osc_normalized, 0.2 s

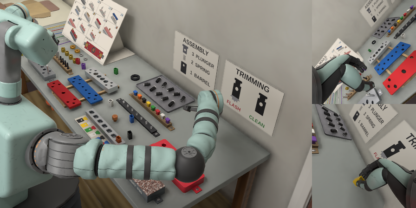R 656 -301 86, 1 0 -100, 96 28 1, 10, tips 13 28 104, 18 51 105, 4 50 106. L 451 414 194, 0 0 -100, -98 17 0, 38, tips 13 -14 104, 18 -64 105, 4 -65 105. Base. Camera -229 -843 934, 59 55 -60, 69 -72 3

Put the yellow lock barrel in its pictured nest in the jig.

[-0.139, 0.256, 0.001, 0.004, 0.002, -0.077, 1.00, 0.000, 0.000, 0.000, 0.000, 0.000, 0.000, 0.000, 0.000, 0.000, 0.000, 0.000, 0.000, 0.000, 0.000, 0.000, 0.05, 0.000, 0.000, 0.000, 0.000, 0.000, 0.000, 0.000, 0.000, 0.000, 0.000, 0.000, 0.000]
